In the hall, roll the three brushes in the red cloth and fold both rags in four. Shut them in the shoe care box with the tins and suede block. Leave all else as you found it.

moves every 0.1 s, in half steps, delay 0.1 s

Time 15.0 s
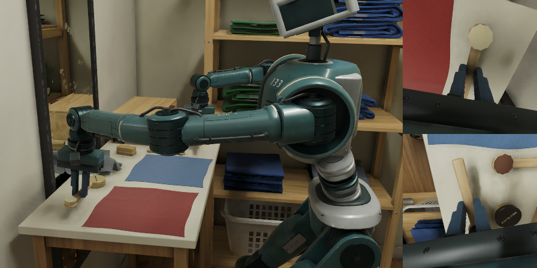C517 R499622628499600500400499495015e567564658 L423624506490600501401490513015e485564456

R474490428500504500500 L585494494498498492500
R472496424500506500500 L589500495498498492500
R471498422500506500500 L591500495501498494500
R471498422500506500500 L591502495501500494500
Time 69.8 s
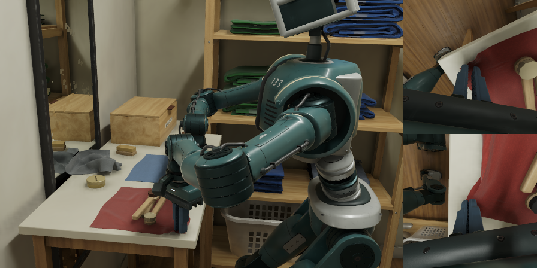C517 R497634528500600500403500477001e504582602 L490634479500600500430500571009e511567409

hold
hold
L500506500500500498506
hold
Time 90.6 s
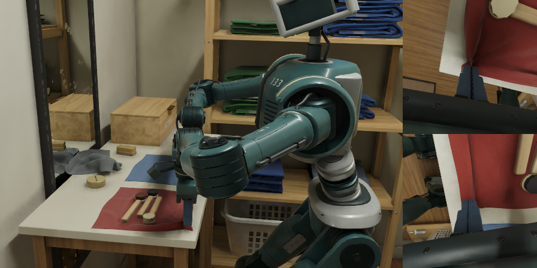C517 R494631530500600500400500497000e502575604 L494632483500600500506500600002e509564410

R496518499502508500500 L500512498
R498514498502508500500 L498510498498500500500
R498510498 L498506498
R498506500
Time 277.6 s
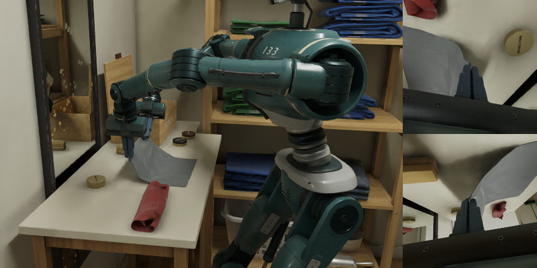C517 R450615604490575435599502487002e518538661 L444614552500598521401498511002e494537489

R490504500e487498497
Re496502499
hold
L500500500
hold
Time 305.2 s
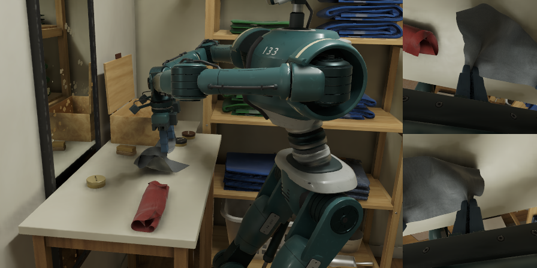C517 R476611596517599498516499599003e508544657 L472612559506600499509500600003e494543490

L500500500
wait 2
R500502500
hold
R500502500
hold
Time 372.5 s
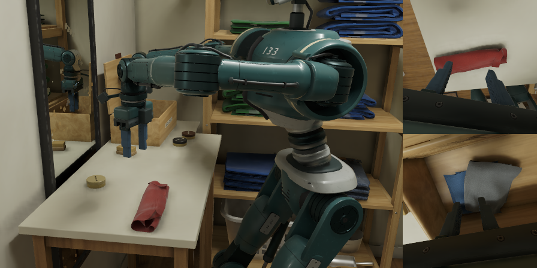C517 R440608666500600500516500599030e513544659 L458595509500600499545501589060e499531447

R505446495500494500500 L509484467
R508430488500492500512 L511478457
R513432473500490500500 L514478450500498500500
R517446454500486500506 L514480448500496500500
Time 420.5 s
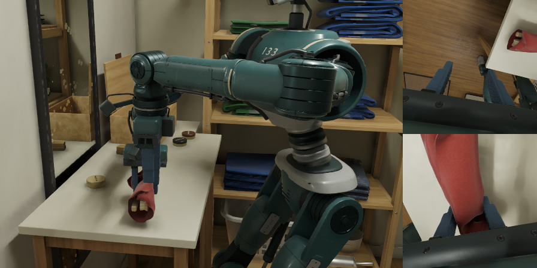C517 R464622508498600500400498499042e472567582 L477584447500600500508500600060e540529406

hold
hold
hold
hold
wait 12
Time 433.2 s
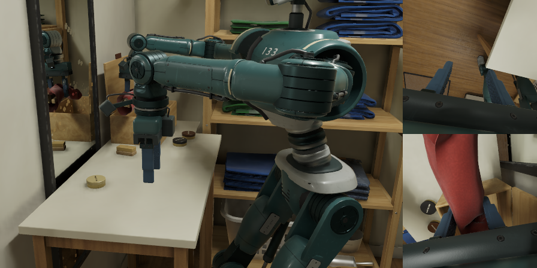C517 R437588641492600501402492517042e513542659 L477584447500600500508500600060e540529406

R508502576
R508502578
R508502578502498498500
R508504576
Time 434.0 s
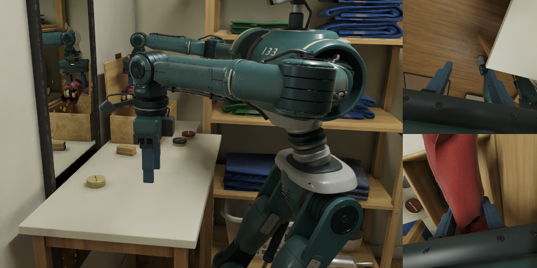C517 R435589673492600500402492519042e513542659 L477584447500600500508500600060e540529406

R509500553501498496500e484498493
R511500543
R513500530
R513500522
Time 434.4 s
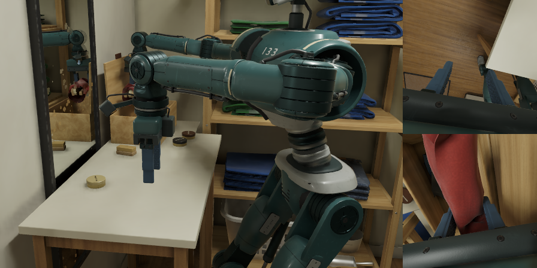C517 R434590683492600501402492519042e509542657 L477584447500600500508500600060e540529406

R513500514
hold
hold
hold
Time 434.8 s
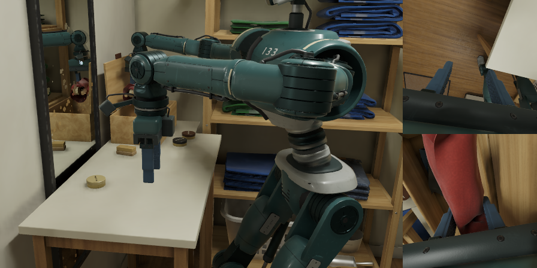C517 R434590685492600501402492519042e508542657 L477584447500600500508500600060e540529406

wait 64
R515502503
R517508505500498498500
R522514506500500500500
R524520507
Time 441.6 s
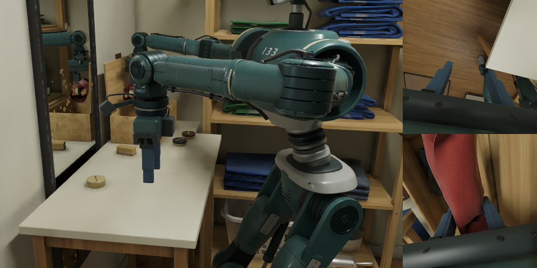C517 R435591685491600501402491519042e510542658 L477584447500600500508500600060e540529406

R524524509502500500500
R524528507500500500500
R526528509500500500500
R524528507500500500500
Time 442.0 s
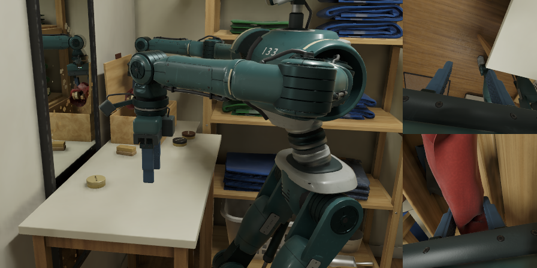C517 R437596686489599501403489521042e514542660 L477584447500600500508500600060e540529406

R520530506
R517532505
R515532503
R515532503
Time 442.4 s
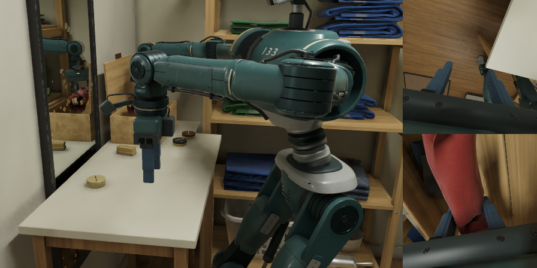C517 R438602687488599502403488522042e515543660 L477584447500600500508500600060e540529406

R513532503
R513532503
R513532503
R513534503
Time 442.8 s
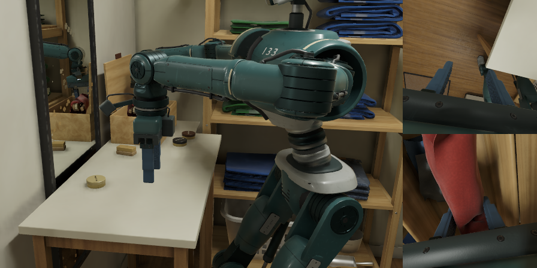C517 R438609687488599502403488522042e514544660 L477584447500600500508500600060e540529406

R513534503
R511532504
R509532504
R507532505
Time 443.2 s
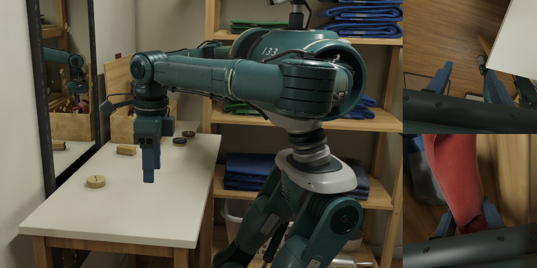C517 R438615688488599502403488522042e512546658 L477584447500600500508500600060e540529406

R509530504
R509526504
R509520502
R511514502
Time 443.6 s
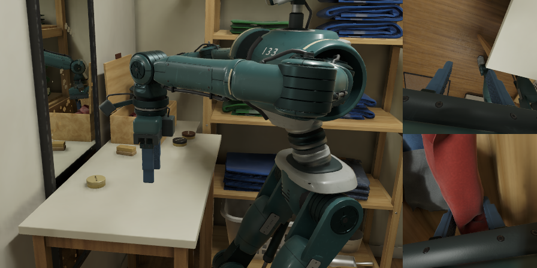C517 R437621688488599502403488522042e509549657 L477584447500600500508500600060e540529406

R513508503
hold
hold
hold
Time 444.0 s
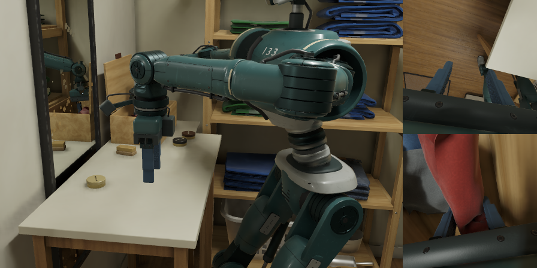C517 R436622688488599502403488522042e509550657 L477584447500600500508500600060e540529406

hold
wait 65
R513504503
R513506503
R511508502
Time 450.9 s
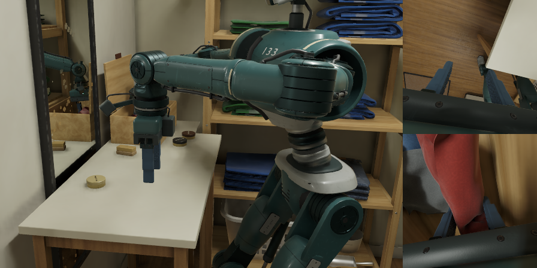C517 R436623688488599502403488522042e509550656 L477584447500600500508500600060e540529406

R511508502
R511508502
R513508503
R511508504
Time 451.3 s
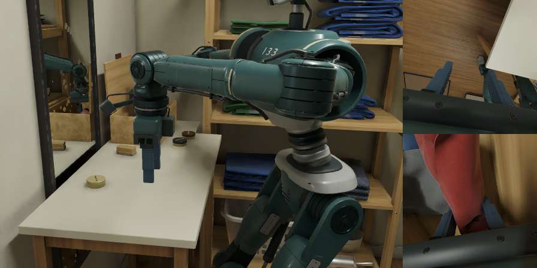C517 R436624688488599502403488522042e508551656 L477584447500600500508500600060e540529406

R511508504
R511508502
R511508504
R511508504
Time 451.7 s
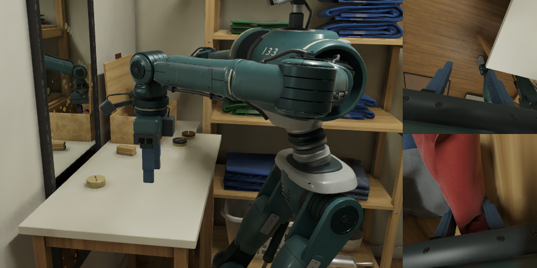C517 R435626688488599502403488522042e506552655 L477584447500600500508500600060e540529406

R513508503
R513508501
R513508501
R513508503
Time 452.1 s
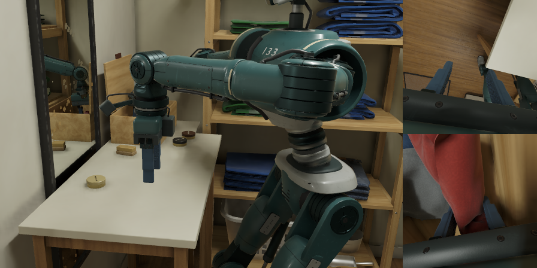C517 R435627688488599502403488522042e506553654 L477584447500600500508500600060e540529406

R513508503
R513508501
R513508501
R513510503
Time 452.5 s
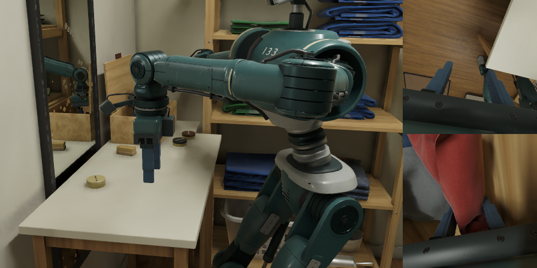C517 R435629688488599502403488522042e505553654 L477584447500600500508500600060e540529406

R513508503
R513506503
R513504503
hold
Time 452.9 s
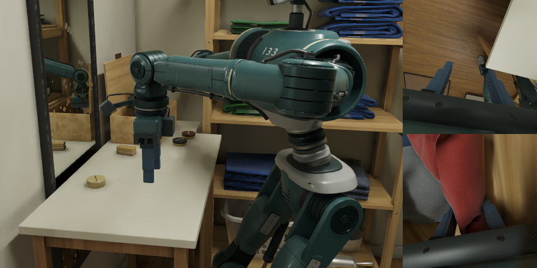C517 R435630688488599502403488522042e505554653 L477584447500600500508500600060e540529406

hold
hold
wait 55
R513504503
R513506503
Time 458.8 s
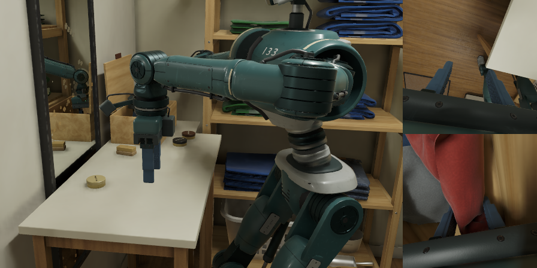C517 R435630689488599502403488522042e504554653 L477584447500600500508500600060e540529406

R513508501
hold
R502498500500500500500
hold
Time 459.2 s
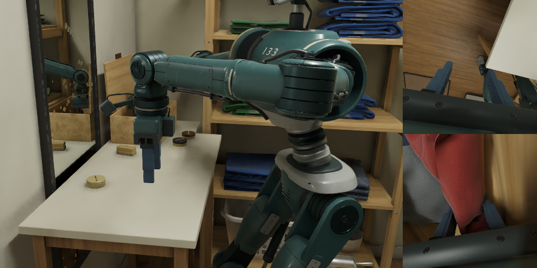C517 R434630688487599502404487523042e504554653 L477584447500600500508500600060e540529406

hold
R511502504
hold
hold
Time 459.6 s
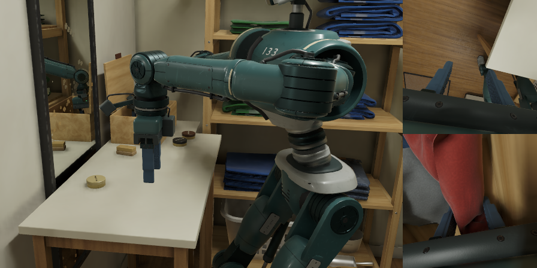C517 R433630688487599502404487524042e504555653 L477584447500600500508500600060e540529406

R513502501
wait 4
R502498500500500500500
hold
R506500501
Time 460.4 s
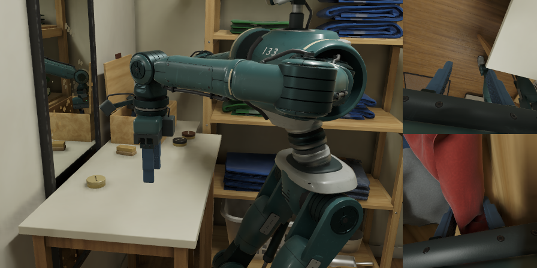C517 R432630688485599502404485525042e503555652 L477584447500600500508500600060e540529406

hold
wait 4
R513502501502496498507
R515502503501496496500
R513502505
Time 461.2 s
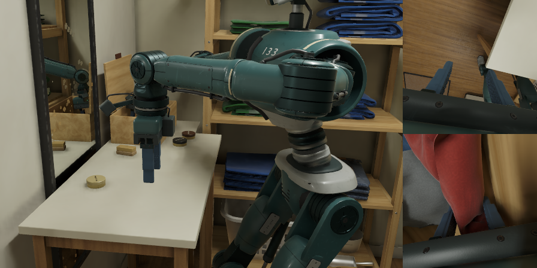C517 R433630688486599502404486524043e504555653 L477584447500600500508500600060e540529406

R507504503500496498500
R500502502500498498510
hold
R498500498500500500490
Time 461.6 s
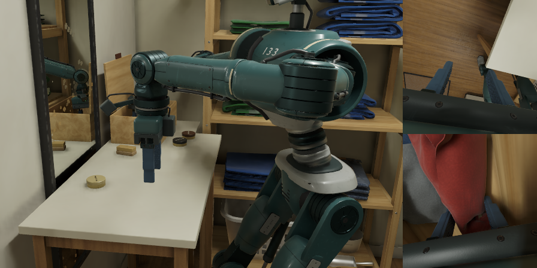C517 R434630689488599501403488523053e503555652 L477584447500600500508500600060e540529406

R498502500
R498500500500500500497
R496500501
R496500501500500500506
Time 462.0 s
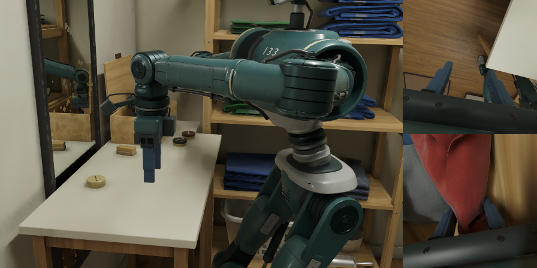C517 R434630689488599501403488523045e503555652 L477584447500600500508500600060e540529406

hold
R500500498500498500503
hold
R500500500500500500504
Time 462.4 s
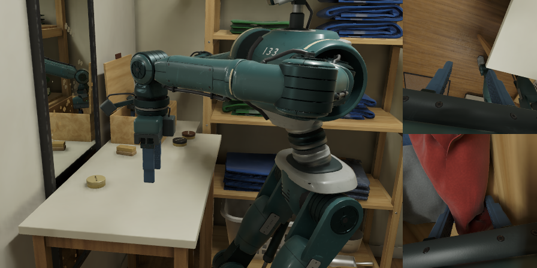C517 R434630689488599501403488522054e502555652 L477584447500600500508500600060e540529406

R500498500
R500498500500500500504
hold
R500498500500500500504
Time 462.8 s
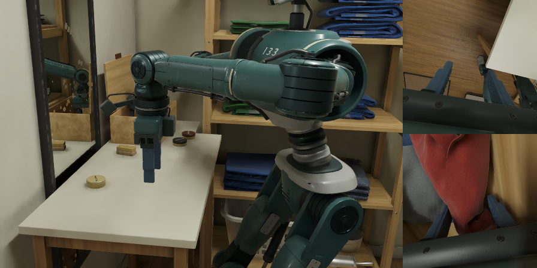C517 R434630689488599501403488522062e502555652 L477584447500600500508500600060e540529406

hold
R500498500
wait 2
R500498500
R500492500
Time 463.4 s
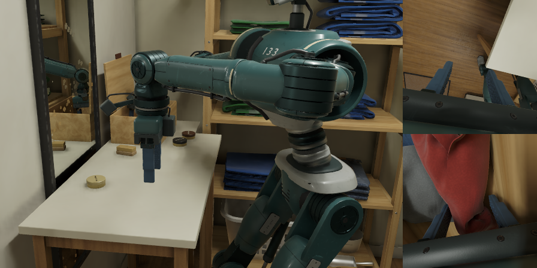C517 R434629689488599501403488522066e503555652 L477584447500600500508500600060e540529406

R502486502
R502476502
R504466501
R504458499
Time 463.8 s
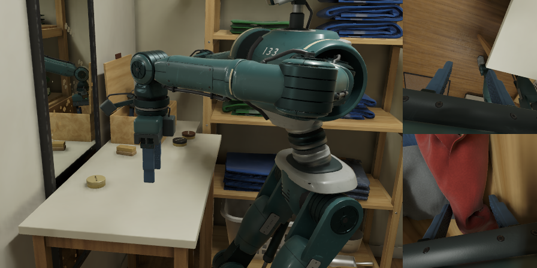C517 R434626689488599501403488522066e505552654 L477584447500600500508500600060e540529406

R506452499
R506452499
R510452500
R512454499502500500500
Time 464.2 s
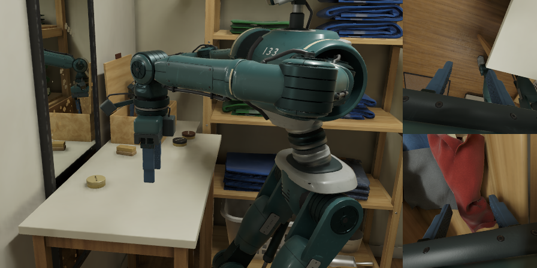C517 R435616688488599501403488522066e509548657 L477584447500600500508500600060e540529406

R512454499
R514454497500498498500
R514454497500498498500
R514454497500500498500
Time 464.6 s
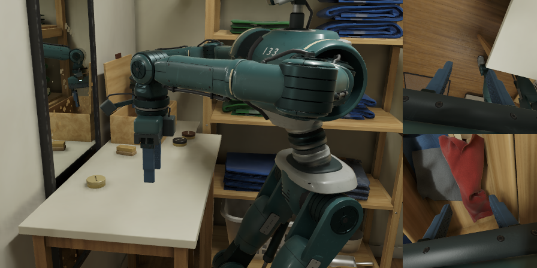C517 R438606688489599502403489521066e514544660 L477584447500600500508500600060e540529406

R514454497500502498497
R514454497499504496500
R511454496499506496500
R511458496499508496500
